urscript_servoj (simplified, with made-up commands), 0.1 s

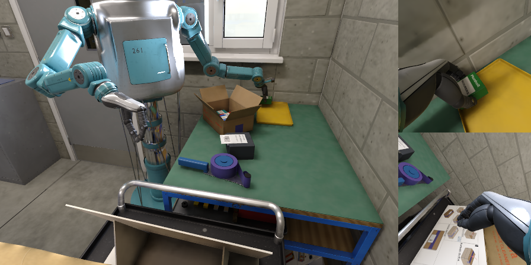R joints 45 36 -41 93 49 -53 -14, 584 -182 1092, 35 -3 -94, 66 71 22, 0, tips 15 41 124, 22 51 125, 5 50 125. L joints -5 26 56 65 -16 -64 90, 118 757 872, 19 19 -96, 71 -71 0, 48, tips 15 -15 124, 21 -78 125, 4 -78 125. Torso joints 473. Base. Camera 1150 -269 1409, -78 39 -49, 46 89 -3
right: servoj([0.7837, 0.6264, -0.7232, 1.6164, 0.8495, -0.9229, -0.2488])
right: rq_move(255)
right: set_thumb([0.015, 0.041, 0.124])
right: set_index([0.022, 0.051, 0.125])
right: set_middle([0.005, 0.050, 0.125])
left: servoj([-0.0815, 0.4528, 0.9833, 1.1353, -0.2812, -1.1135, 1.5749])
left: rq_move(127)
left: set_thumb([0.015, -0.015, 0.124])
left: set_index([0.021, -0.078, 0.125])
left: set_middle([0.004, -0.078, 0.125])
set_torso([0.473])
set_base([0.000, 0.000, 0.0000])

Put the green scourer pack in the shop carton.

right: servoj([0.7830, 0.6263, -0.7234, 1.6146, 0.8501, -0.9214, -0.2503])
right: set_thumb([0.015, 0.043, 0.124])
right: set_index([0.021, 0.048, 0.124])
right: set_middle([0.005, 0.049, 0.125])
left: servoj([-0.1161, 0.3914, 0.9974, 1.3795, -0.3110, -1.2535, 1.5625])
left: rq_move(166)
left: set_thumb([0.016, -0.031, 0.122])
left: set_index([0.020, -0.067, 0.123])
left: set_middle([0.004, -0.072, 0.124])
set_base([0.000, 0.000, 0.0002])
